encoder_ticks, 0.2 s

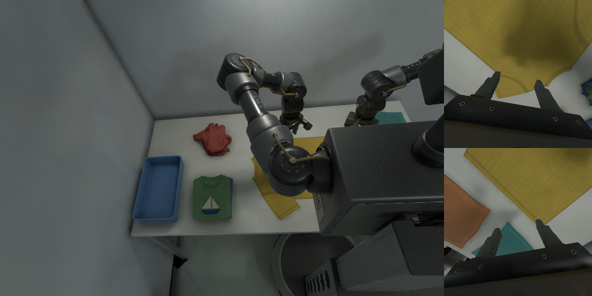R joints 90 11 -115 110 -67 -7 -139, 423 -97 140, -2 -1 -100, 55 83 -2, 73. L joints 95 24 -121 113 -62 -5 -150, 446 187 151, -2 1 -100, -55 84 2, 72. Torso joints 826. Base. Camera -210 346 1074, 55 13 -83, 2 -99 -14
3076,2175,744,3302,1282,1973,464,73,3134,2318,676,3336,1340,1991,340,72,826,0,0,2048

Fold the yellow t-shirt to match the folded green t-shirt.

3052,2170,748,3244,1286,1974,525,69,3110,2320,675,3258,1345,2004,377,69,826,0,0,2048
